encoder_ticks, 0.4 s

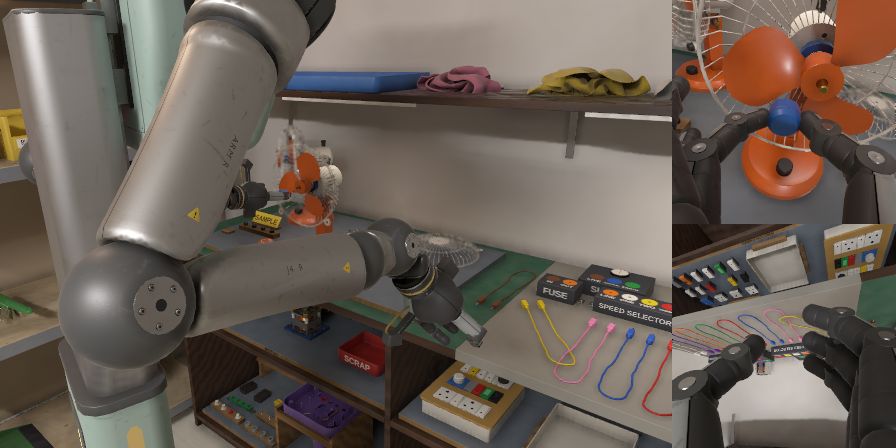R joints -47 23 0 135 -1 -47 -66, 350 -279 947, 64 0 -77, 0 100 0, 29, tips 0 -24 145, 23 23 147, 0 22 147, -23 23 147. L joints -42 27 2 114 28 -3 125, 431 455 1003, 94 29 -18, 32 -94 11, 19, tips 0 20 144, 23 -78 145, 0 -17 146, -23 -78 145. Torso joints 911. Base. Camera -213 -765 1369, 53 79 -31, 82 -57 -2
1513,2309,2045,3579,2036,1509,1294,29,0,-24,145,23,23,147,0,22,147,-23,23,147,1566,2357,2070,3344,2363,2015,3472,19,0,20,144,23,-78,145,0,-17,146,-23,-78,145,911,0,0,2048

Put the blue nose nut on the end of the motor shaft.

1513,2308,2045,3579,2037,1509,1293,30,0,-24,145,23,23,147,0,22,146,-23,23,146,1602,2315,2022,3315,2419,2125,3429,5,0,-5,133,23,-78,145,0,17,127,-23,-78,145,911,0,0,2048
